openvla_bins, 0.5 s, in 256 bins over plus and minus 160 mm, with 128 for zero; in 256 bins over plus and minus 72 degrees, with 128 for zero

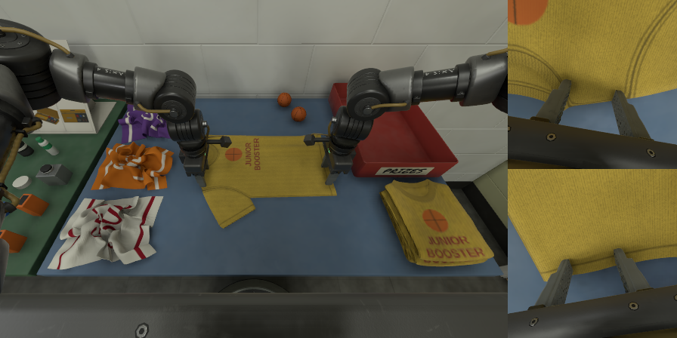R 233 12 659, 0 58 81, 0 -81 58, 56. L -158 19 654, 0 58 81, 0 81 -58, 56. Base. Head 0 54. Camera 1359, 0 -58 -81

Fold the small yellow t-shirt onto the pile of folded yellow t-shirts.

128 129 129 128 128 128 117 128 129 129 128 128 128 113 128 128 128 128 128
